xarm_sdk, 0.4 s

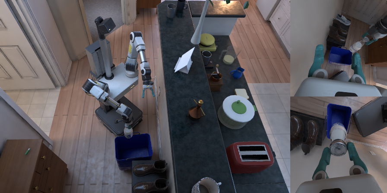R 439 -236 901, 0 0 -100, -96 27 0, 41. L 418 16 1015, 64 -52 -57, -63 -78 0, 72. Camera 975 -666 2340, -36 42 -83, 73 69 3
right.set_servo_cartesian([438.8, -236.0, 900.5, 179.8, -0.1, -105.7])
right.set_gripper_position(486)
left.set_servo_cartesian([418.2, 15.8, 1014.8, 179.9, -55.4, -38.6])
left.set_gripper_position(846)

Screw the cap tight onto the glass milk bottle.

right.set_servo_cartesian([438.4, -235.7, 857.6, 179.9, -0.1, -105.7])
right.set_gripper_position(384)
left.set_servo_cartesian([418.1, 16.6, 969.0, 180.0, -55.4, -38.7])
